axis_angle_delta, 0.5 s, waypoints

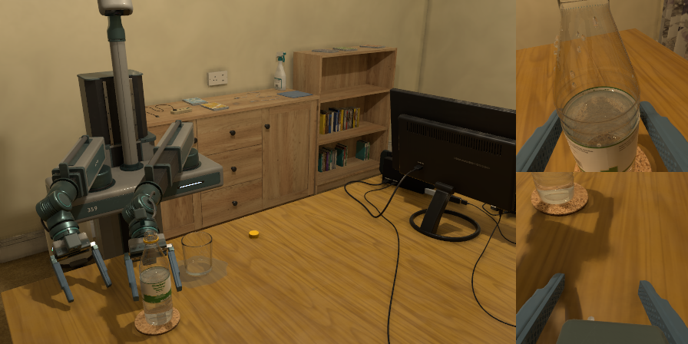R 606 -341 26, 76 7 -64, 10 -100 0, 80. L 791 -239 91, 91 -21 -37, -23 -97 -1, 80. Camera 1592 -515 671, -77 52 -36, 56 83 -1

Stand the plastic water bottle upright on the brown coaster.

right position: 0.0 0.0 0.0
left position: -6.6 1.5 0.0; rotation: 0.10 -0.99 -0.08 0.1
